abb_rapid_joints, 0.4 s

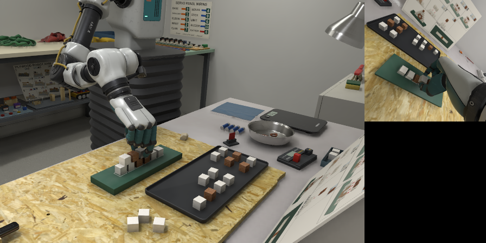R joints 17 33 100 36 -73 -3, 520 -386 66, 0 0 -100, 99 14 0, 10, tips 15 29 124, 15 64 125, 7 45 63, -10 42 56, -22 41 51. Torso joints 297. Base. Camera 1059 -803 399, -65 67 -35, 70 71 6
MoveAbsJ [16.5,33.3,99.6,36.4,-73.3,-2.5], vmax, fine, tool0;
g_MoveTo 9.6;
Set_thumb [14.9,29.5,123.7];
Set_index [15.4,63.7,124.9];
Set_middle [6.9,44.5,62.9];
Set_ring [-9.9,41.6,56.3];
Set_little [-21.8,41.4,51.0];
Set_torso [297.2];
Set_base [0.0,0.0,0.0];

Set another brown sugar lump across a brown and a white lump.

MoveAbsJ [18.7,33.0,101.5,35.9,-77.1,-1.0], vmax, fine, tool0;
g_MoveTo 12.8;
Set_thumb [14.8,26.6,124.1];
Set_index [15.4,66.2,124.8];
Set_middle [6.4,43.4,70.1];
Set_ring [-9.9,40.0,60.9];
Set_little [-20.9,38.8,55.0];
Set_base [0.0,-0.1,0.0];
